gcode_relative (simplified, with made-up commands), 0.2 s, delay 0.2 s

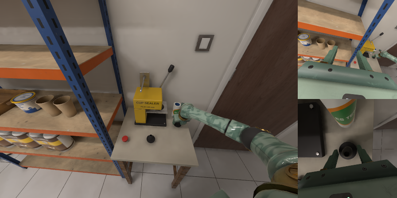R 531 -418 36, 32 -9 -94, -27 -96 0, 58. L 440 309 578, 80 -46 -39, -49 -87 2, 60. Base. Head -22 38. Camera 162 -32 646, 73 -29 -62, -37 -93 0

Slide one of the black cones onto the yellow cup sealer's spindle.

T1 G91 G1 X1.1 Y0.2 Z0.5 A0.0 B0.0 C0.0 S17.7
